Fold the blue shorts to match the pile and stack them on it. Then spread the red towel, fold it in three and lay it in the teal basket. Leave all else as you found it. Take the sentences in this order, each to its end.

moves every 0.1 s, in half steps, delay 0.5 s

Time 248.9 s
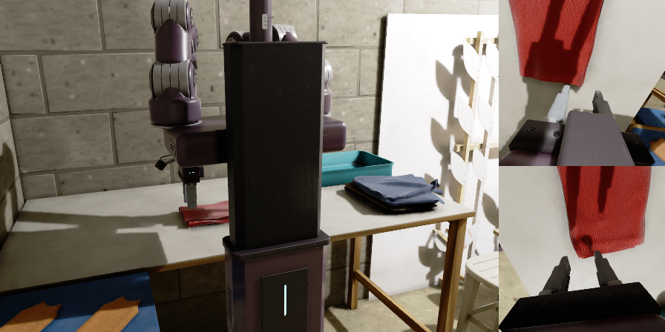C516 R512615580500600499468501595046e494493601 L451615559500600500533500406046e451487565

R500498500 L501498498
hold
hold
hold
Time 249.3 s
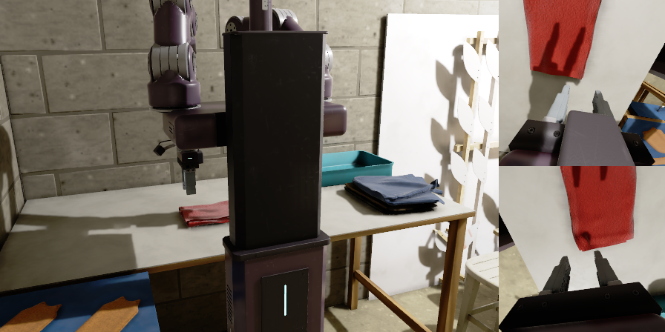C516 R512605580500600499468501595046e494484601 L451605559500600500533500405046e451478566

hold
hold
hold
hold
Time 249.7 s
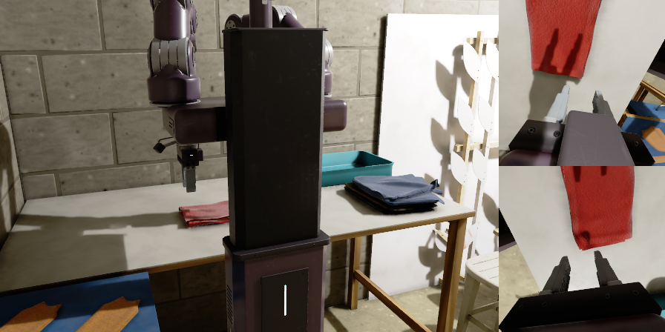C516 R512605580500600499468501595046e493484601 L451604559500600500533500406046e451478566

Re493506509 Le501496470
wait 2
R500502497 L501502498
R497508498502500501500 L504508501502500501500
R492518494504500501500e471532498 L508518503504500501500e507508501
R489526491508500503500 L510528503508500503500e516530512
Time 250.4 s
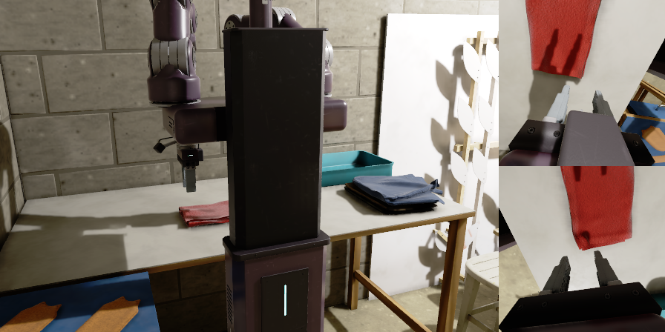C516 R512605580500600499468501595046e493484602 L451604559500600500533500406046e451477562

R486534489509500502500 L510536503508500503500
R483540492510500503500 L512540504509500505500
R485540490509500505500 L513540505510500503500
R486542489509500505500 L513540503510500503500
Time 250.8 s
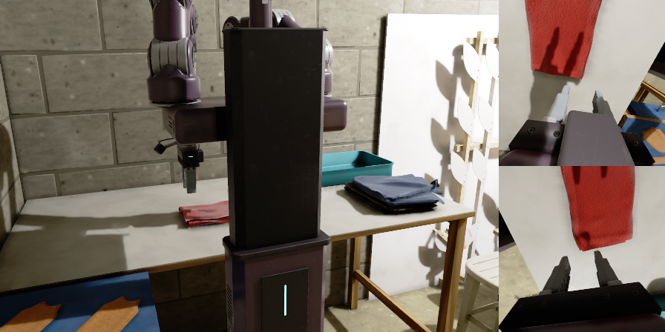C516 R511607579500600501468499595046e490487602 L452606559500600501533501406046e452480562

R486542492509500505500 L512540504510500503500
R488542493510500503500 L510542503510500503500
R492542494510500503500 L508544503510500503500
R495542496509500505500 L506542502509500502500
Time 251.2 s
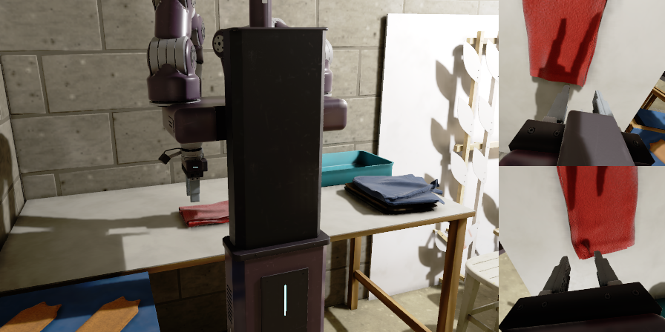C516 R508615578498600507468493594046e482498596 L454615560497600507533508406046e457489565

R497540498509500505500 L504538501509500502500
R500534497508498503500e496528482 L503532500508500503500e508532468
R501498498500500500500 L502498501500500500500
hold
